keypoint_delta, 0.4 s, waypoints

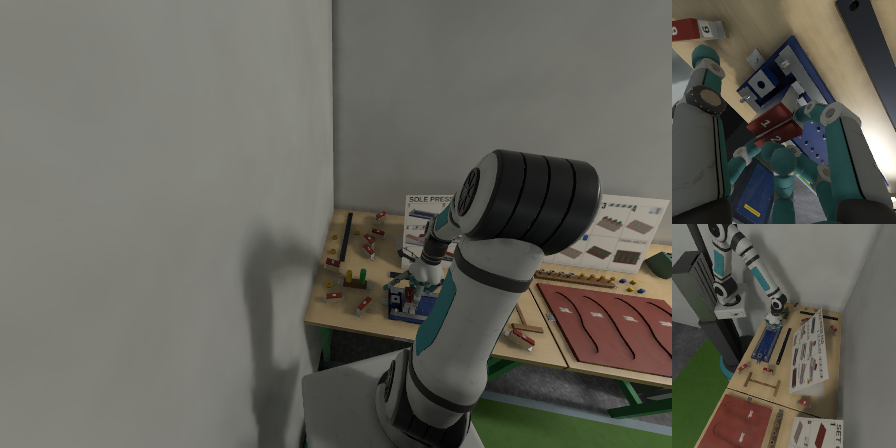R 275 696 380, -9 96 -27, 98 3 -22, 80, tips 0 -107 138, 34 -11 147, -9 -12 117, 13 -18 91, -34 -10 147. Base. Camera 1574, 0 69 72, 100 0 0

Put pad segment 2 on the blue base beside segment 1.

R500500497496500503505500501t500500500i485501495m499498496r500501503l515502495 B500500500
